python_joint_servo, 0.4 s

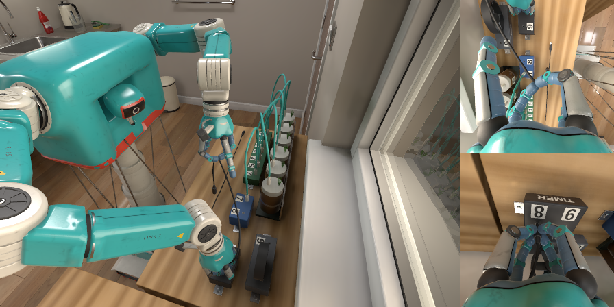R joints 76 59 -98 90 83 -51 0, 523 -310 61, 19 3 -98, 62 77 14, 7, tips 0 -10 123, 10 0 123, 0 11 123, -10 0 122. L joints 103 10 -77 64 102 -74 120, 458 -133 268, 5 -24 -97, -70 -70 14, 0, tips 0 6 111, 78 0 121, 0 -7 111, -83 0 119. Torso joints 472. Base. Camera 628 -539 672, -24 72 -66, 96 29 -4
right.servo_j([1.333, 1.030, -1.705, 1.571, 1.441, -0.897, 0.000])
right.gripper.move(0.007)
right.move_thumb(0.000, -0.010, 0.123)
right.move_index(0.010, 0.000, 0.123)
right.move_middle(0.000, 0.011, 0.123)
right.move_ring(-0.010, 0.000, 0.122)
left.servo_j([1.789, 0.171, -1.348, 1.118, 1.775, -1.295, 2.096])
left.gripper.move(0.000)
left.move_thumb(0.000, 0.006, 0.111)
left.move_index(0.078, 0.000, 0.121)
left.move_middle(0.000, -0.007, 0.111)
left.move_ring(-0.083, 0.000, 0.119)
torso.move(0.472)
base.move(0.000, 0.000, 0.000)

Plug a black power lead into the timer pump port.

right.servo_j([1.323, 1.022, -1.706, 1.561, 1.436, -0.890, -0.001])
right.gripper.move(0.000)
right.move_thumb(0.000, 0.012, 0.108)
right.move_index(-0.019, 0.000, 0.101)
right.move_middle(0.000, -0.020, 0.100)
right.move_ring(0.017, 0.000, 0.103)
left.servo_j([1.789, 0.169, -1.348, 1.113, 1.776, -1.295, 2.093])
left.move_thumb(0.000, -0.002, 0.105)
left.move_middle(0.000, 0.004, 0.102)
left.move_ring(-0.085, 0.000, 0.117)
